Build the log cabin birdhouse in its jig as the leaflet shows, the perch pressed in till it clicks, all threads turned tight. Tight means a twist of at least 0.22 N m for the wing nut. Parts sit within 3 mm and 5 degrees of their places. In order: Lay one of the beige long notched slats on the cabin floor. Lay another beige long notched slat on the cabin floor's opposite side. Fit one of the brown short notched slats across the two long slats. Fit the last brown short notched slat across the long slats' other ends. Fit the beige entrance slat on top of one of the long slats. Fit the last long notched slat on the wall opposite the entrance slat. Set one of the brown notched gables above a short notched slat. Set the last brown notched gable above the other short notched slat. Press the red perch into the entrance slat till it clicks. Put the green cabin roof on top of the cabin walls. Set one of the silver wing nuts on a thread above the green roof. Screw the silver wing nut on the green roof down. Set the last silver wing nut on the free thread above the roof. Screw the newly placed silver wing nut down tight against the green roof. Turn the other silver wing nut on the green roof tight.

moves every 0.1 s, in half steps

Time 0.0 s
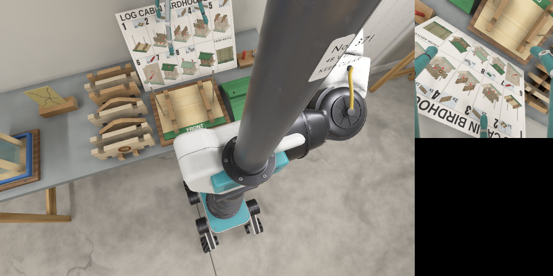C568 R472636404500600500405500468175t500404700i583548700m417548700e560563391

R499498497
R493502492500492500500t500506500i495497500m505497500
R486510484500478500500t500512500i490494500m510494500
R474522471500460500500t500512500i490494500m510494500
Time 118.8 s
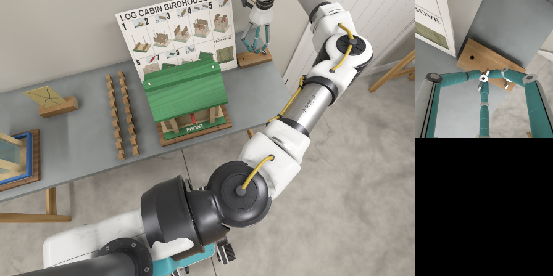C568 R542678420500600501597500526011t500488699i510506699m490507699e572601334

R431400406498512499500t500510497m511490495e538466466
R427404402498514499500t500511496i489492495m513489494
R426406399497514501500t500512496i487491495m515488494
R424406398497514501500t500513495m515488493
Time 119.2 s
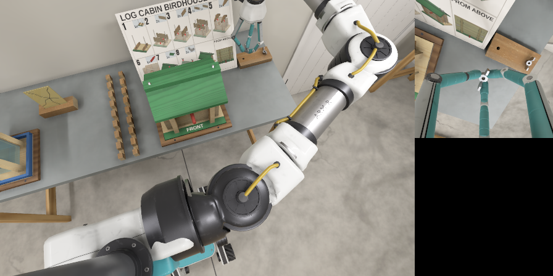C568 R531662405501600501598499519011t500488699i509506699m490507699e578595329

R426406399497514501500
R426406399497514501500
R426406399497514501500
R426406399497514501500
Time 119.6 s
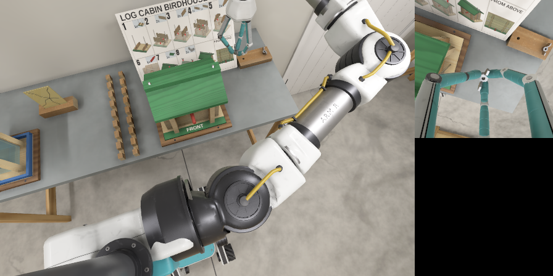C568 R519647389500600501599500511010t500488699i509505699m490507699e580592326

R424410398498514499500
R423418395498514499500
R429434403498512499500e486474509
R441456418497510501500e494480504
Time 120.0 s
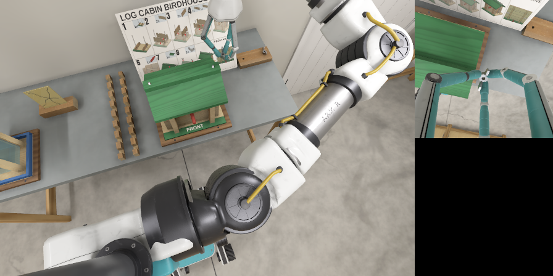C568 R507634373500600501600500503010t500488699i509505699m490507699e578588328

R460476443
R476490468497504501500t500509497i491495496m509490495
R489494486
Rm510490495
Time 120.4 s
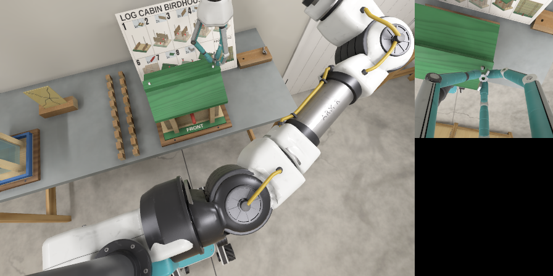C568 R502631366500600500600500500011t500488699i509506699m490507699e577586328

Ri492494497
hold
hold
R496500500
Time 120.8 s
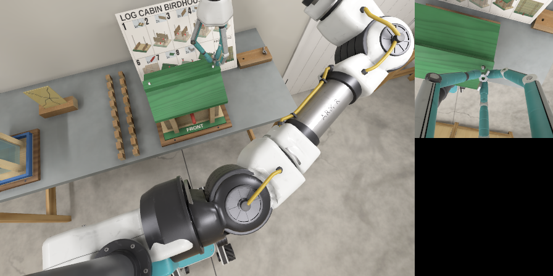C568 R502631366500600499600500500011t500488699i509506699m489506699e577586328

R494502504503500499500
R490506506
R493506505503500499500
R494508504503500499500
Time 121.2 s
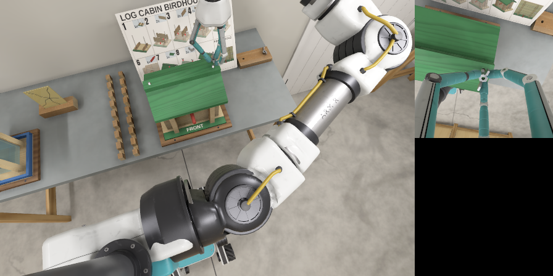C568 R501632367500600500600500500011t500488699i509506699m489506699e576586329

R496510500
R496512498
R498512499i493494497m511490495
R499512497
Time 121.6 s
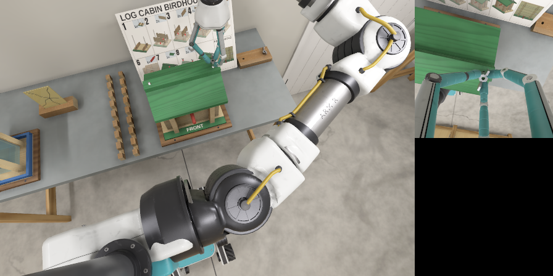C568 R500634368501600501600499500011t500488699i509506699m489506699e576587329

R499512497
R497512496
R497508496
hold
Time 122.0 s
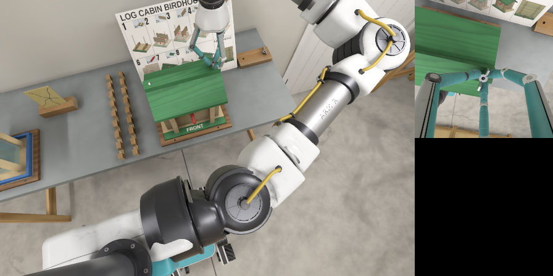C568 R500636368501600501600499500011t500488699i509506699m489506699e576587329

Rt499511497i493493497m512490495
hold
Rt499511497i492493497
Rt499512496m513489494
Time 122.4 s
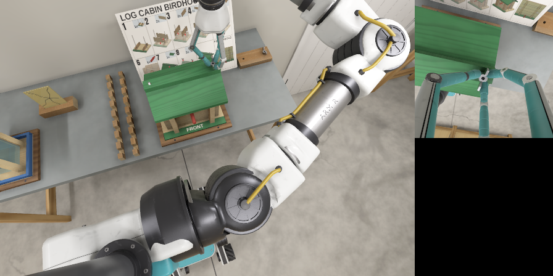C568 R500637368501600501600499500011t500488700i509505699m490507699e576587329

Rt500506498i496497498m506494497
Rt500499500i500500499m500500501
Ri501500500m499500500
Rt500498500i502500500m499501500
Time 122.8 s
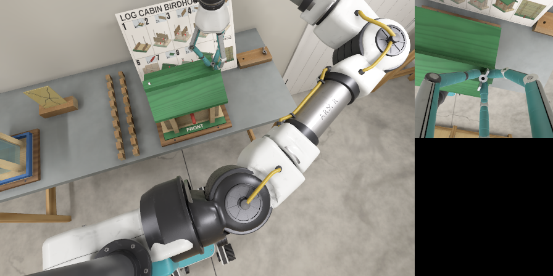C568 R500637368501600501600499500014t500486700i510506699m488508700e576587329

Rt500498500i502501500m499500499
Rt500497500i503501500m498501499
Rt500492500i508504500m492504500
Rt500488500i512507501m486507500
Rt500484499i515509500m484508500
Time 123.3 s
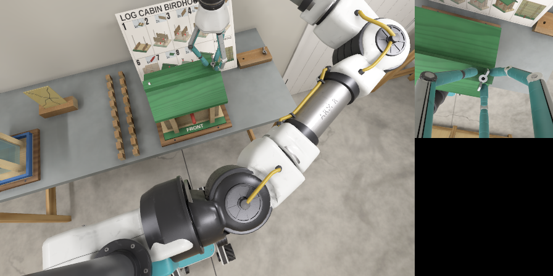C568 R500637368501600501600499500031t500478700i518510699m480512699e576587329

Rt500486500i513508500m488506500
Ri509505500
hold
hold
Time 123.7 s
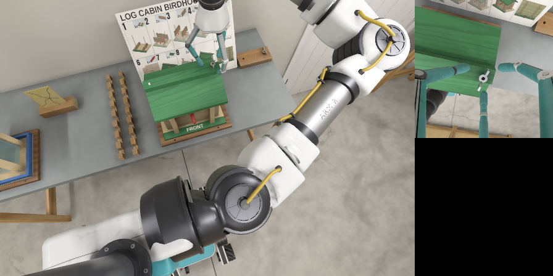C568 R500637368501600501600499500060t500464700i531518700m469518699e576587329

hold
R509494496
R526490493499500502500
R536488500
R530490516
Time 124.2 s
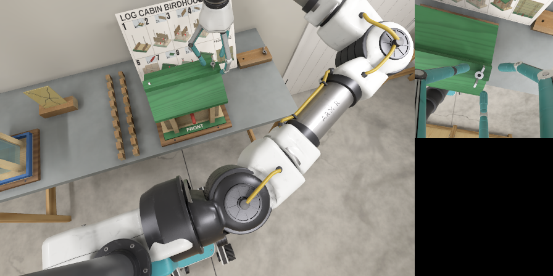C568 R504636367500600501600500500060t500464700i531518700m469518699e579588327

R527494527498500499500
R528498528
R536498517
R544498498
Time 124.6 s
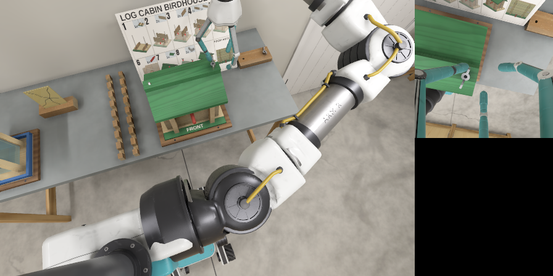C568 R508636371500600500600500500061t500463700i531518700m469518699e580589326

R543498482
R535498466t500504499
R520498456t500505499
R503498450t500505499
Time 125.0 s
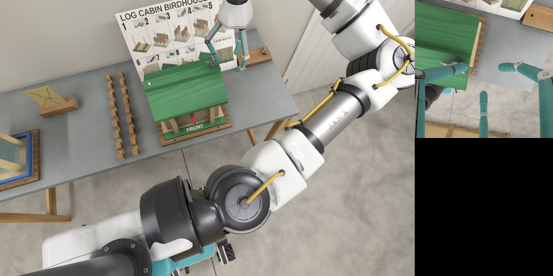C568 R514636369500600500600500500061t500461700i531518700m469518699e584591321

R484498452t500504500
R466496460
R456496475t500499500
R450498492t500497500e480484521
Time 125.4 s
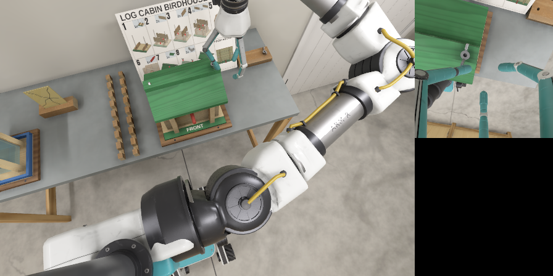C568 R511636362500600500600500500057t500468699i531518700m469518699e584591321

R453498512t500496500e478488525
R461498527t500494501e476488526
R475498539t500494501
R493498544t500494501
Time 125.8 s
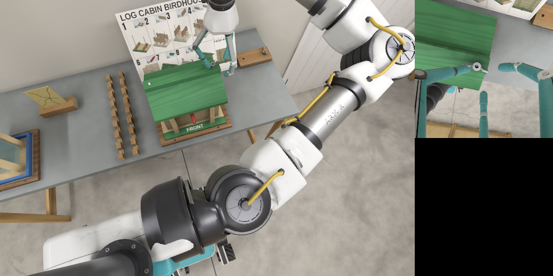C568 R505636365500600500600500500059t500465699i531518700m469518699e579588326

R513498540
R530498533t500497500
R540498518
R546498501t500502500
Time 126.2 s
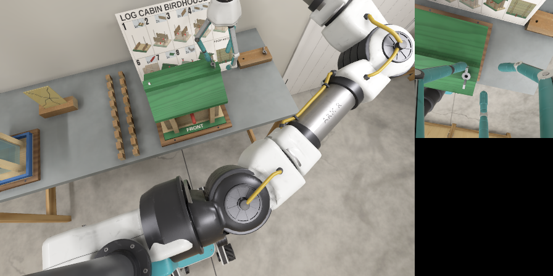C568 R508636372500600499600500500063t500458700i531518700m469518699e580589326

R542498483t500504500
R535498466t500506500
R520498456t500508499
R505498451t500508499
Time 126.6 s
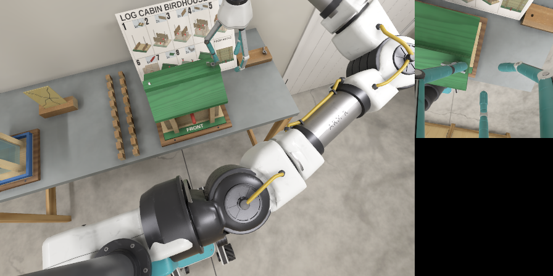C568 R514636369500600500600500500063t500459700i531518700m469518699e584591321

R486498452t500506499
R467498458
R456498473
R448498491t500497501
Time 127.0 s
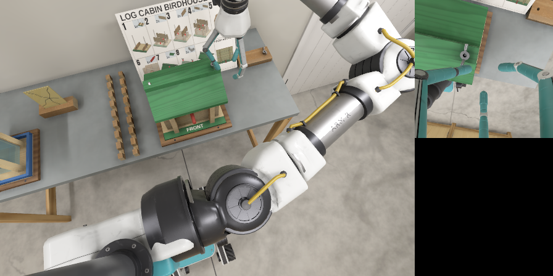C568 R512636363500600500600500500056t500469699i531518700m469518699e584591321

R454498510t500496501
R461498527t500494501
R476498537t500493501e482488518
R493498544t500493501e491492509
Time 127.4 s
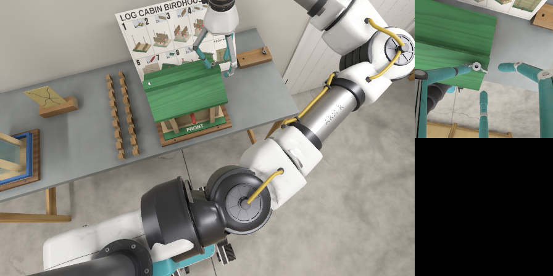C568 R505636365500600500600500500058t500466699i531518700m469518699e579589326

R512498542
R530498533t500497500
R540498518t500500499
R546498501t500502500
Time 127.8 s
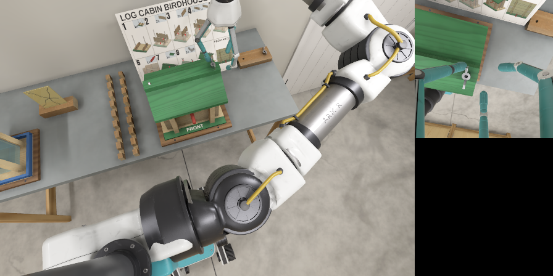C568 R508636372500600500600500500063t500458700i531518700m469518699e580589326

R542498483t500504500
R535498466t500506500
R520498456t500508499
R505498451t500508499
